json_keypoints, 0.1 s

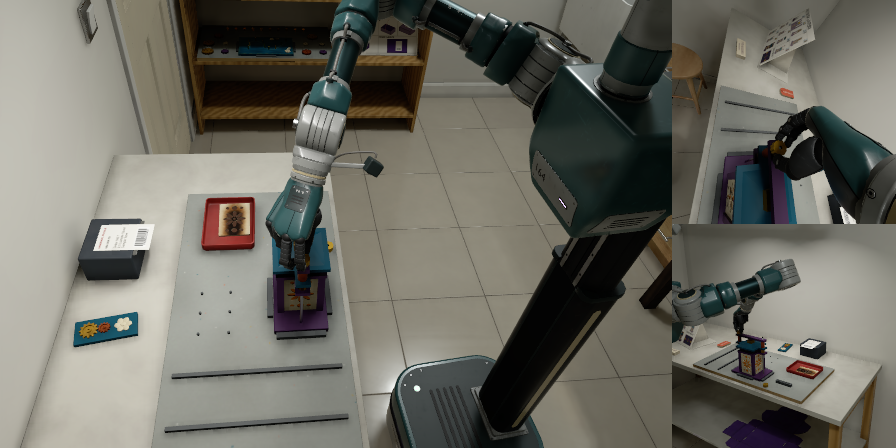R 512 -26 235, -2 1 -100, 56 83 -1, 17, tips 14 30 123, 25 63 125, 6 62 124, -10 42 57, -22 41 51. Base. Camera 609 552 916, -18 -68 -71, -98 20 6
{"arm": {"points": [513.8, -26.5, 355.3, 501.0, -41.0, 235.5, 522.0, -10.3, 235.3], "thumb": [14.0, 30.5, 123.4], "index": [24.6, 63.5, 125.1], "middle": [5.6, 61.8, 123.5], "ring": [-9.7, 41.6, 56.5], "little": [-21.7, 41.0, 51.2]}, "base": [0.0, 0.0, 0.000]}

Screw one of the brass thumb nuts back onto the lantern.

{"arm": {"points": [511.6, -25.5, 354.0, 500.5, -31.9, 234.2, 517.7, -17.8, 233.9], "thumb": [19.0, 46.5, 118.3], "index": [22.5, 52.4, 121.4], "middle": [6.3, 57.9, 122.1], "ring": [-9.7, 42.0, 56.0], "little": [-21.6, 41.7, 50.6]}}
